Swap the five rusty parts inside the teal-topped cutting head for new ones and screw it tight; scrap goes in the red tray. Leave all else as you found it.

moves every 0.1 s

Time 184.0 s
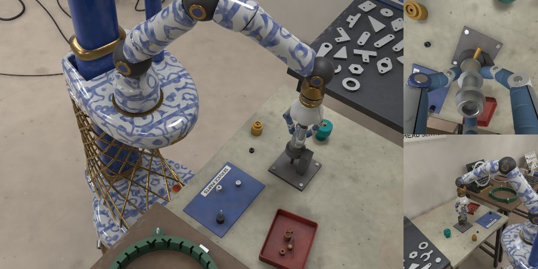C551 R575763462500600500563500422031t500476646i521511646m480511646e504667484

R499500499500556501500
R499500499499555501500
R499500498499555501500i476492488m521486488
R499500498500556500500
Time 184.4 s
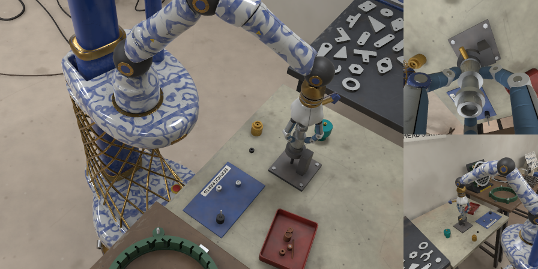C551 R575763462500600500484500401031t500476646i521511645m480511646e506667489

R499500498500556500500
R499500498499555501500
R499500498499555501500
R499500498500552501500
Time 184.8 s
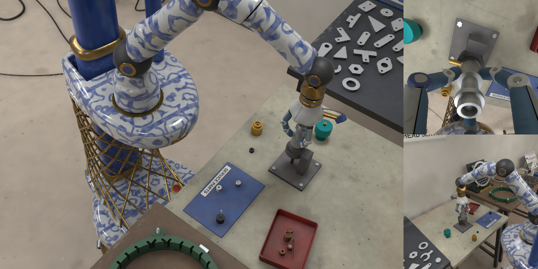C551 R575763462500600500416500446031t500476646i519512645m478510646e508667494

R499500498500532500500i478490489m524487487
R499500499499511500500
hold
hold
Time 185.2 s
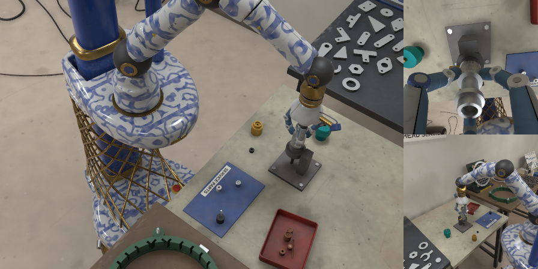C551 R575763462500600500404500472031t500476646i519512646m478510646e508667496

R500501499t500514494i484492492m519490491
R500501500500499500500t500505499i494497498m507496498
Rt500499500i501500500m499500500
R500501500500499500500t500499500i501500500m499500500
R500501501500497500500t500498500i501501500m499501500
R500501501500492500500t500498500i501501500m499501500
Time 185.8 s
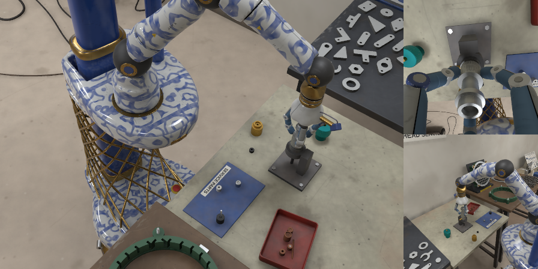C551 R575763462500600500404500470036t500474646i521513646m476511647e508667496

R500501500500474500500t500494500i505503500m495504500
R500500500500455500500t500494500i507503500
R500499500501447500500
R499499500501446500500m499502499
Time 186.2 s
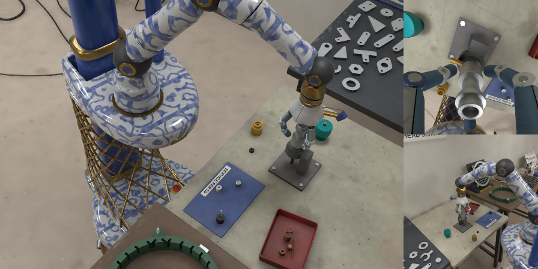C551 R575763463500600500428500430047t500468646i526516646m472515647e507667493

R499500500500445499500
R500500501500445499500m500501500
R500500501501446500500
R500500500501446500500
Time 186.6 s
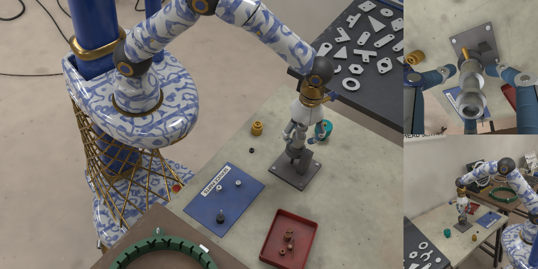C551 R575763463500600500513500401050t500467646i529517646m471516646e505667488

R500500500500445499500
R500499500500445499500
R500499500501445500500
R500500500501446500500
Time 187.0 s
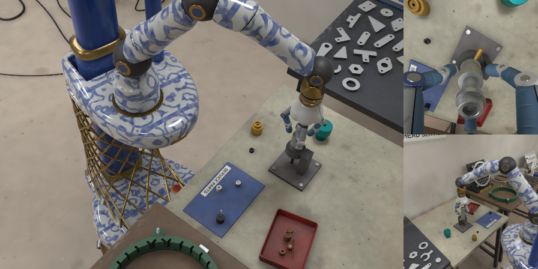C551 R575763463500600500582500443050t500467646i529517646m471516647e503667483

R500500500500446499500
R500500500500445499500
R500499500500445500500
R500499500500446500500
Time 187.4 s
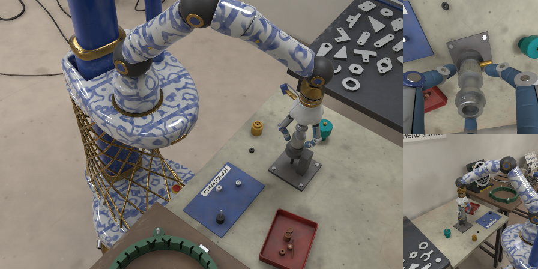C551 R575763462500600500597500523050t500467646i529517646m471516647e502668478

R500500501501446500500
R500500501501445499500
R500500500500445499500
R500499500500446499500
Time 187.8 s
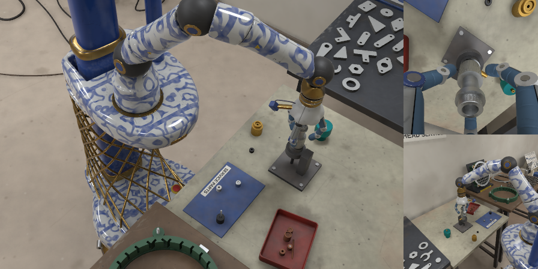C551 R575763463500600500549500587050t500467646i529517646m471516647e500669472

R500499500500446500500
R500500500500446500500
R500500500500445499500
R500500500500449499500
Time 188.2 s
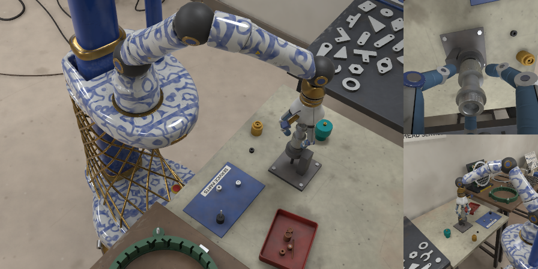C551 R575763463500600500469500595050t500467646i529517646m471516647e499671467

R499500500500469500500
R500499500500489500500
hold
hold
